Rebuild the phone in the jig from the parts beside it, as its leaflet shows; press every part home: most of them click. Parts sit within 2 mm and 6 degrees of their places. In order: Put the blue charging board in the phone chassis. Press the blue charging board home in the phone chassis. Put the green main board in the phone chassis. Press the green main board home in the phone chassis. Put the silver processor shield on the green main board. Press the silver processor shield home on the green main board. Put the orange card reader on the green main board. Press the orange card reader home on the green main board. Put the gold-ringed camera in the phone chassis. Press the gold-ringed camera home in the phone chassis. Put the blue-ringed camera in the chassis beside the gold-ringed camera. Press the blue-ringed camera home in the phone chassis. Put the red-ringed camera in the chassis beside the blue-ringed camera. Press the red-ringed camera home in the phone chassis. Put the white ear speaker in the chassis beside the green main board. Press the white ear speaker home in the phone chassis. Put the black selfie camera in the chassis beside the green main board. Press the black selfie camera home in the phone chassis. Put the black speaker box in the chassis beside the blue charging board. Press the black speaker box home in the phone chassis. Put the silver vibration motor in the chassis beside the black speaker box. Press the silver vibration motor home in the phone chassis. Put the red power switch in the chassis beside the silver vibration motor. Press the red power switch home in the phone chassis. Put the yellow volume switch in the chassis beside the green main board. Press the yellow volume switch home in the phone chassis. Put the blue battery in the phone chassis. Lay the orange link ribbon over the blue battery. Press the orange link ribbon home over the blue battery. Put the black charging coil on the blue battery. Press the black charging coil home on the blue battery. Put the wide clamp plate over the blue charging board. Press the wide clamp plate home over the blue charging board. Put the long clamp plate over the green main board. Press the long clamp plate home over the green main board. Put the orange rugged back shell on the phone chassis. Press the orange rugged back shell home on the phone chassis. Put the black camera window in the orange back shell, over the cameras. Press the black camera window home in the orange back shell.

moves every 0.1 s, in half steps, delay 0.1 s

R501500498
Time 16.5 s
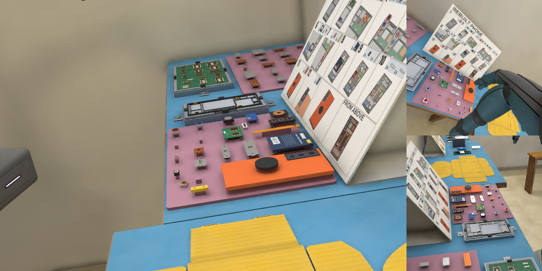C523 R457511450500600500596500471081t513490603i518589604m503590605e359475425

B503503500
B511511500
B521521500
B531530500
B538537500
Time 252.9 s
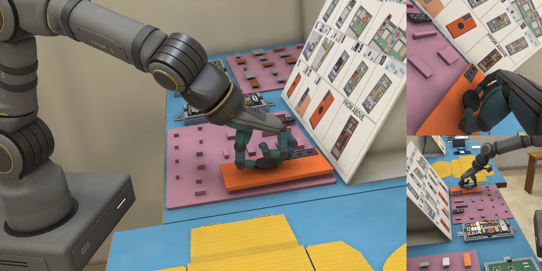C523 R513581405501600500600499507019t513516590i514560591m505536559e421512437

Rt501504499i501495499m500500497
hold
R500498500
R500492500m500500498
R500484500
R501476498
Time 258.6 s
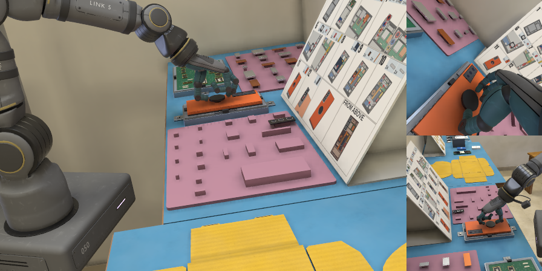C523 R497578485503600498600498506024t513514591i514565591m505536562e401508450

R505488499502500497500i499500500
R531488502504500493500
R554492506505500491500
R552502507
R532506505
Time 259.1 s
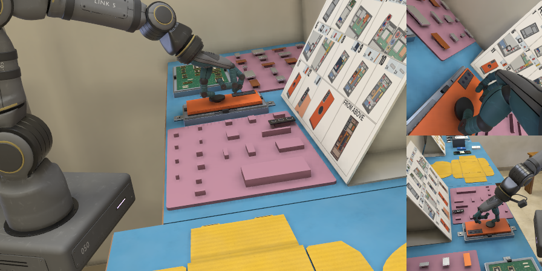C523 R502576486506600500600494506023t513514591i513565591m505536562e404508450

R511512502
R498516499501500498500
R495522497
R495526497
R498526496t501499501
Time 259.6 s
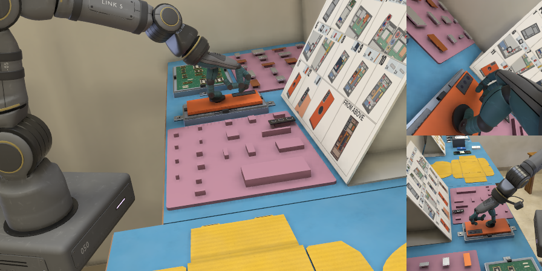C523 R504577487507600500600493506022t512516589i513565591m505536562e407509450

Rt502497502
R500524496
Rt503496503
Rt503495503
hold
R502512497t504494503
R506494497
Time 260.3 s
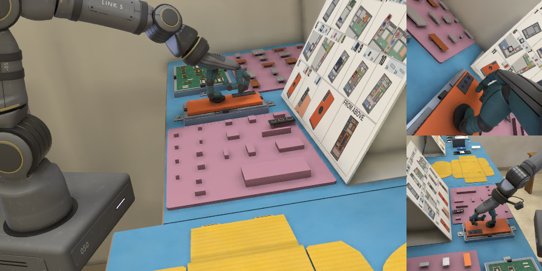C523 R504578487506600500600494506021t512516589i513565591m505536562e408509450

R514478492501492498500t503502502i501495500
R516466484501476498500t501503501
R520464474501462498500i501495500
R525476466500454500500t499503499i500496500
R527488462500450500500i500497500
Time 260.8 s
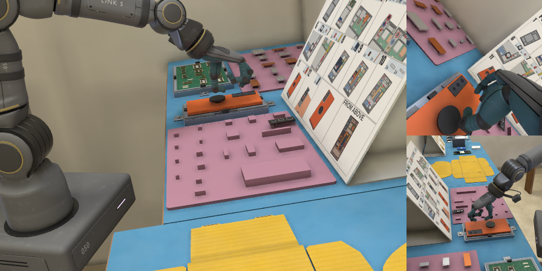C523 R506573484506600501598494519018t514518591i514560591m505536562e407509450

R530494460500450500500t500503499
R529498459500450500500t500503500
R529500459500450500500t500505499i501494498m500500499
R528500461500448500500t501500500i500499500m500500501
R528498461500448500500t501504499i501496499m500501500
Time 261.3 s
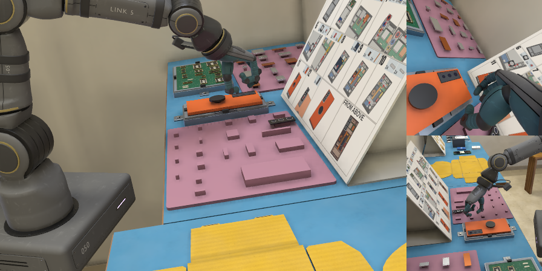C523 R512572476504600503585495552011t514522590i515555591m505536562e413510447

R528498461500448500500t500499501i499503501
R528500461500450500500
R528500461500450500500e563524479
R528500461499450502500t500499500i500501500m500500501
R528500461499450502500
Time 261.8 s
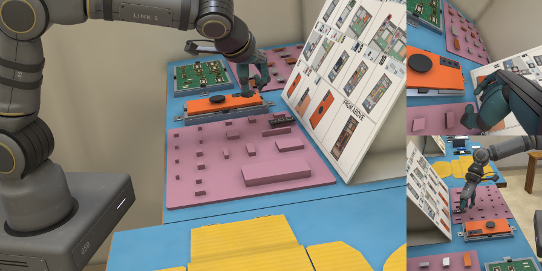C523 R517572468503600504561495579012t514522591i514557592m505537562e424513442

R528504461499450502500
R527506458500450500500
R526510460500450500500
R526512460498452499500
R528516461497452501500
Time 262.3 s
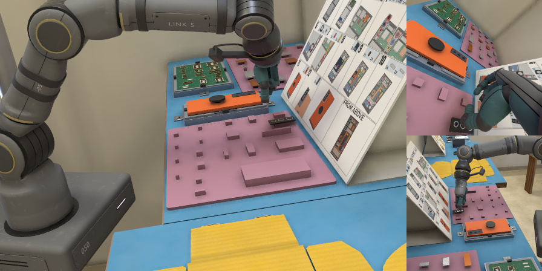C523 R523573460501600504529496596012t514522590i514557591m505537563e438521437

R525518466497452501500
R522522471499450502500
R514520480500458500500
R507514488
hold
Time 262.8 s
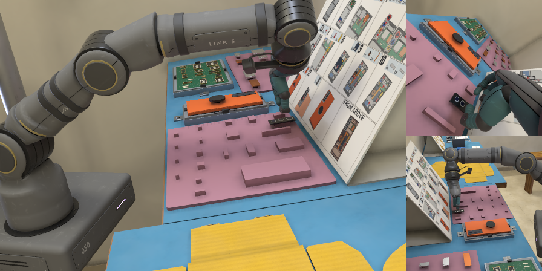C523 R527577454500600503496497600012t514522590i514557591m505537563e453538434

hold
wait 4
R497498501
hold
hold
hold
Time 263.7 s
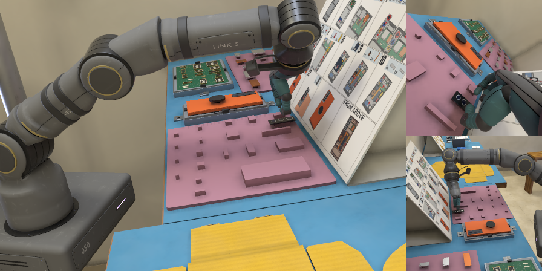C523 R527577454500600503494497600012t514522590i514557591m505537563e454540434

hold
R501514498500496500500
R500528500500492500500
R500534500500492500500
R500528500
R498518499
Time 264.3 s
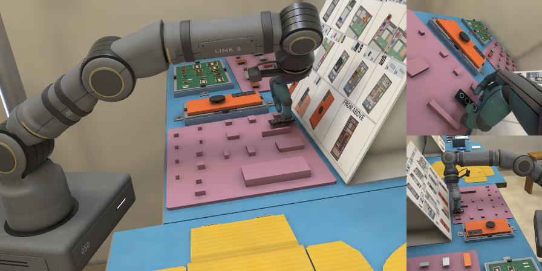C523 R527581454500600503491497600012t514522590i514557591m505537563e455541434

R499512497
hold
hold
hold
R500500500t500505500i500495500
hold
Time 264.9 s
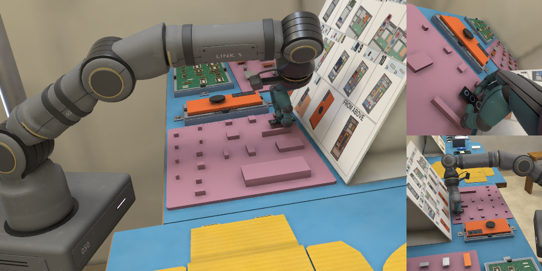C523 R527584454500600503490497599012t514522590i514557591m505537563e455541433

hold
Rt500499500i500499500
Rt500500499i500498499m500500498
Rm500500497
Rt501502499i501497499
Rm500500497
Rm500500497
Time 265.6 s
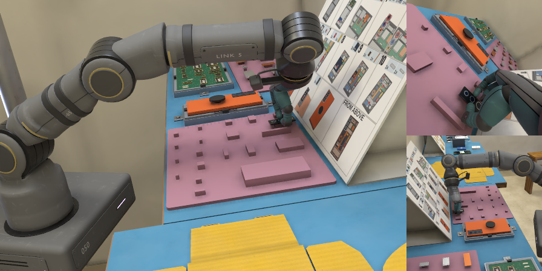C523 R527584454500600503490497599008t514524590i515553591m505537560e455541434

hold
Rm500500498
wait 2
R499494497
R499488497
R498478499
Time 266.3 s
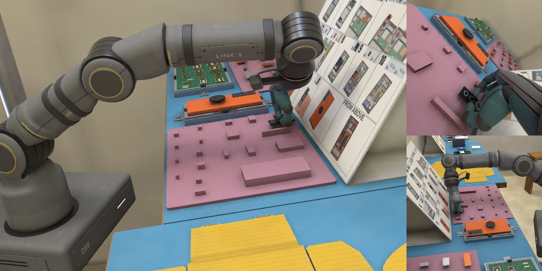C523 R527584454500600503490497599008t515524590i515553591m505537557e455541434

R498472503
R494462515
R487454534
R473452566500502500500
R462460593
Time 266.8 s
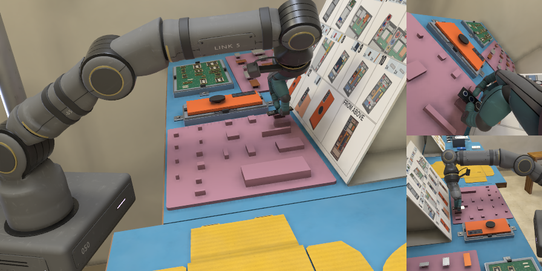C523 R526578456500600503490497599008t515524590i515553591m505537557e454540435

R454476610500504500500
R450494617
R449508619
R450514617500502500500
R458518600
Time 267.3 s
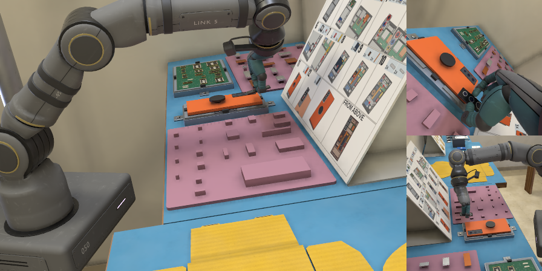C523 R518573478500600502492498600008t515525590i515553591m505537557e446527441

R466520578500502500500
R480516546
hold
hold
hold
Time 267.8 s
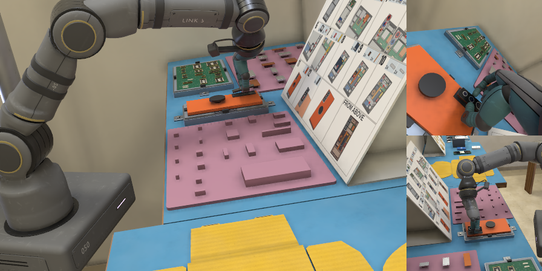C523 R512577493500600502493498600008t515524590i515553592m505537557e442523445

hold
R501502498502498508500
R501506498504498516500
R503510499506496522500
R503510499506496522500
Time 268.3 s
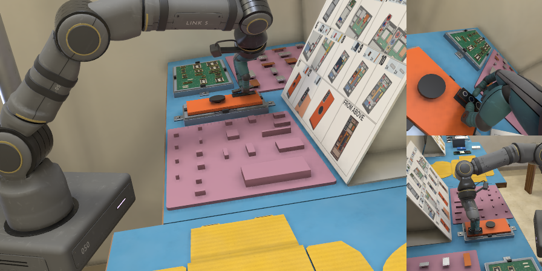C523 R512578494494600503493496600008t515524590i515553592m505537557e443525445

R501510498504496516500
R501508498
R499506497
hold
Rt500501500i500499500
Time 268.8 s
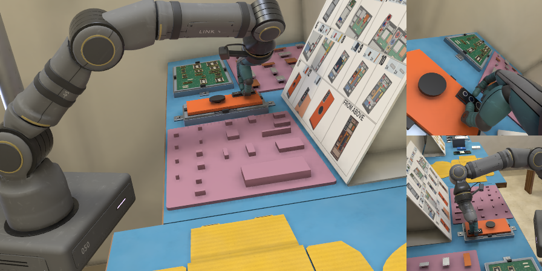C523 R512580494486599506491493599008t515524590i515553592m505537557e448530446

Rt500499500i500501500
Rt500498500i500502500
Rt500497500i500503500
Rt500499500m500500501
Rm500500502
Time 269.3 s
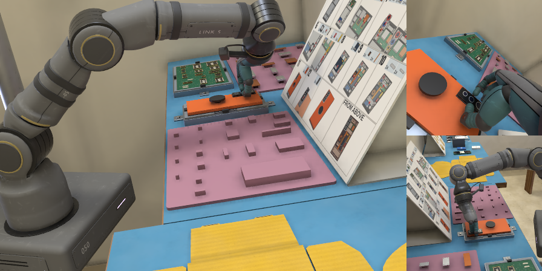C523 R512580494486599506491493599011t515522590i515555592m505537557e448530445

Ri499501500m500500504
Rm500500504
hold
Rm500500502
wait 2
R498494499502500497500t499500500
R499488502503502490500
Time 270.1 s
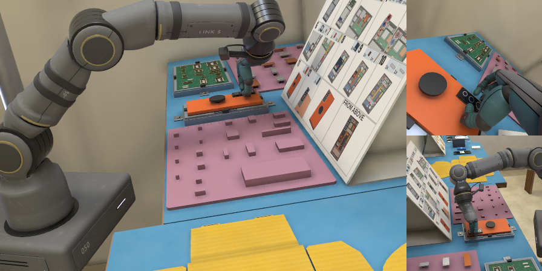C523 R512580494486599506491493599011t515523590i514556592m505537562e448530445

R495488516507502481500
R492492530509502477500
R493500528507502481500
R495506516
R498510503503500495500
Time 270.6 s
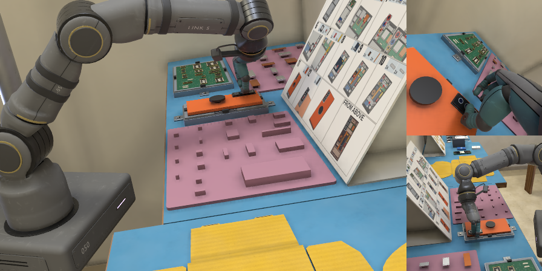C523 R511578497497600509491490599011t514523590i514556592m505537562e444525445

R499514497
R501518494
R501522494
Rt501498503
Rt501497504
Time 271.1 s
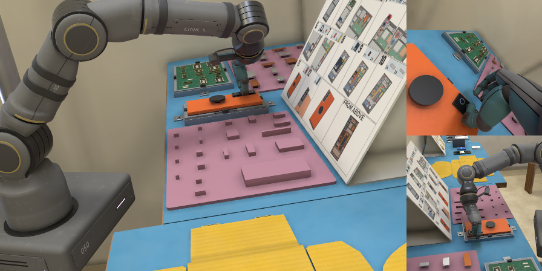C523 R511580498500599511491489599009t514525588i514556592m505537562e443524444

Rt501496504
Rt502495505
Rt502494506
Rt502493506
R499508502t502492506
R499494506t502492507
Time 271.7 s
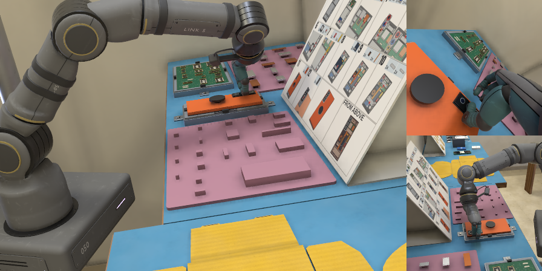C523 R511580497500599510491490599009t514525588i514556592m505537562e443524444

R499476506501508503500t501485506i499506500
R496460502498520503500t502479504i499511500
R491438488496532502500t500476503i498516504
R481418473495540501500t499484505i499518510
R468410451495542501500t498490509i500518512
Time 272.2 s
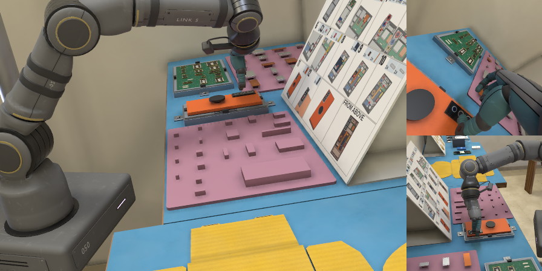C523 R510573498499600509502491600038t515502595i513569594m505537562e440522445

R453410429495544501500t499490508i500516508
R441420410495542501500
R430432397495542501500t499496501i500504500
R427448391494542503500t499498500
R427462391494542503500
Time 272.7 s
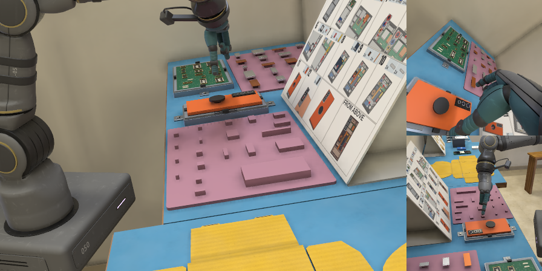C523 R500556482501600505533495594060t513490603i512589604m505537562e418511445

R435474402494542503500
R445482419494542503500
R462490446494534503500
R479496469496522502500
hold
